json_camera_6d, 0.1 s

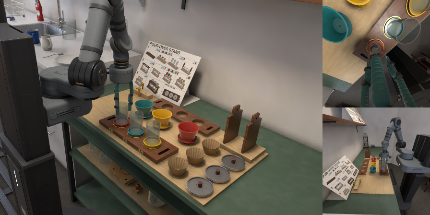R -179 3 1295, -6 89 46, 62 39 -68, 56. Base. Camera 1500, 5 -89 -46
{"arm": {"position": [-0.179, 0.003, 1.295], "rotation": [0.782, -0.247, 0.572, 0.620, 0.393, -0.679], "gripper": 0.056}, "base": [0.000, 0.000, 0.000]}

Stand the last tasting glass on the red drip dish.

{"arm": {"position": [-0.179, 0.003, 1.295], "rotation": [0.782, -0.248, 0.571, 0.620, 0.393, -0.679], "gripper": 0.071}, "base": [0.000, 0.000, 0.000]}
